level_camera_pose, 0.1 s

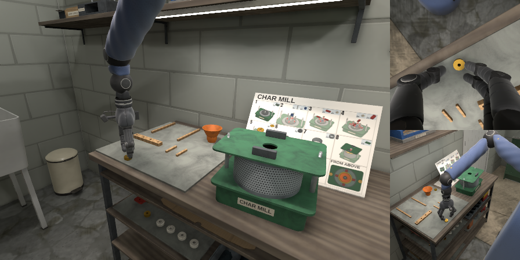R -258 375 778, 0 100 1, -38 -1 93, 40, tips 0 -32 176, 15 30 178, -15 31 178. Base. Camera 433, 0 35 94, 100 -1 0
R435594445500600501462499593040t500500500i500500500m500500500 B500500500

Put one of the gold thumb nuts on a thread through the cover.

R434595445500600501461499592040
